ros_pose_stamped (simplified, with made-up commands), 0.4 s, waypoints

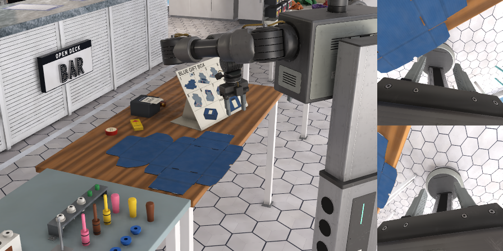R 405 -152 198, 0 14 -99, -1 -99 -14, 60. L 406 153 199, 0 -14 -99, 0 -99 14, 61. Base. Camera -1206 1174 924, 83 -41 -39, -45 -89 -1
right_pose: {position: {x: 0.4049, y: -0.1520, z: 0.1984}, orientation: {x: -0.998, y: 0.003, z: -0.001, w: 0.070}}
right_gripper: {position: 0.0599}
left_pose: {position: {x: 0.4057, y: 0.1526, z: 0.1990}, orientation: {x: 0.998, y: -0.001, z: -0.001, w: 0.070}}
left_gripper: {position: 0.0613}
base: {forward: 0.0000, left: 0.0000, turn_left: 0.000}

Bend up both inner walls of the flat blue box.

right_pose: {position: {x: 0.4043, y: -0.1513, z: 0.1988}, orientation: {x: -0.998, y: 0.003, z: -0.001, w: 0.070}}
left_pose: {position: {x: 0.4051, y: 0.1533, z: 0.1990}, orientation: {x: 0.998, y: -0.001, z: -0.001, w: 0.070}}
base: {forward: 0.0282, left: 0.0033, turn_left: 0.244}
